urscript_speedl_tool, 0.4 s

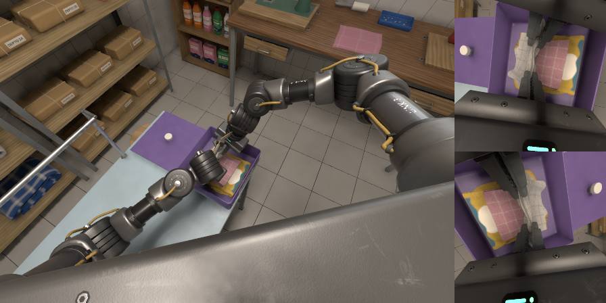R -20 683 400, -35 94 1, -78 -30 54, 9. L -58 681 338, -1 88 47, 78 30 -54, 3. Base. Head -12 60. Camera 797, 0 87 50, 100 0 0

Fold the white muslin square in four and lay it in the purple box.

speedl(in_tool([-0.001, -0.042, 0.017, 0.02, -0.01, 0.00]), a=5) # right
rq_move(243) # right
speedl(in_tool([-0.006, 0.042, 0.018, -0.02, -0.02, 0.00]), a=5) # left
rq_move(244) # left
set_base([0.000, 0.000, 0.000])
set_head([0.00, 0.00])
